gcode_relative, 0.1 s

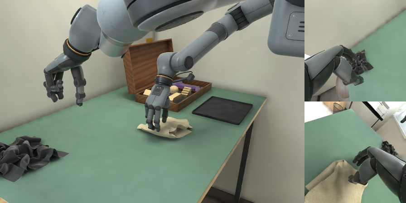R 454 -12 829, -1 -13 -99, 0 99 -13, 43, tips 16 17 124, 26 77 125, 6 77 125, -13 40 67. L 576 289 983, -1 -1 -100, -100 -7 1, 60, tips 17 -9 124, 27 -85 124, 6 -85 124, -13 -40 66. Base. Camera 42 745 1224, 48 -81 -34, -85 -52 4

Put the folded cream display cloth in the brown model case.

T1 G91 G1 X0.2 Y-0.1 Z-5.8 A0.0 B0.0 C0.0 S43.7
T2 G91 G1 X0.0 Y0.0 Z0.0 A0.0 B0.0 C0.0 S60.0
